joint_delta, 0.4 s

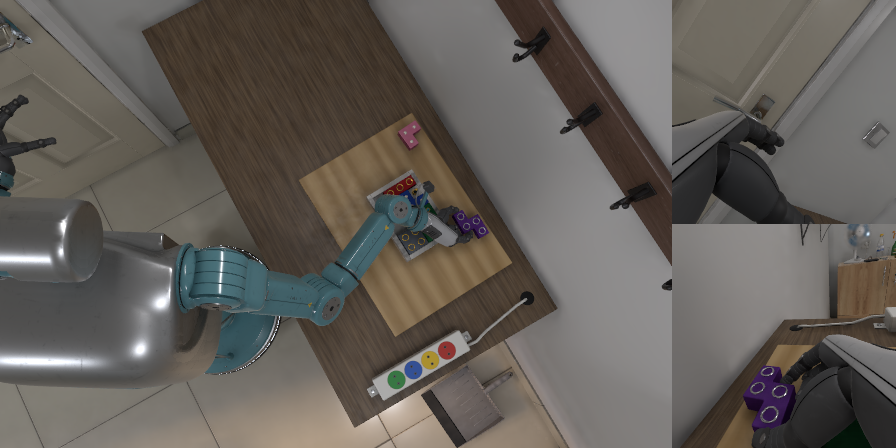R joints -5 30 33 78 -28 -70 146, 240 -762 34, 39 -66 -64, -86 -51 0, 35, tips 15 12 124, 15 80 125, 7 44 73. L joints -26 14 15 141 46 -27 59, 401 237 255, 64 -76 -13, -77 -63 -7, 96, tips 15 12 123, 21 -106 124, 4 -106 125. Torso joints 349. Camera 4 -452 1371, 16 1 -99, 3 -100 -1

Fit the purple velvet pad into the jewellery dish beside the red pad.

R493499508530507481483483t500516499i501485498m500500495
